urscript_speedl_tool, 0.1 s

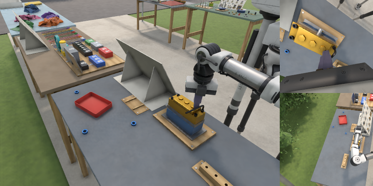R 233 479 590, 1 100 0, 98 -1 -20, 0. Base. Camera 639, 0 58 82, 100 0 0

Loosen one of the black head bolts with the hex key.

speedl(in_tool([-0.005, 0.165, -0.004, -0.02, -0.05, 0.44]), a=5)
rq_move(254)
set_base([0.000, 0.000, 0.00])
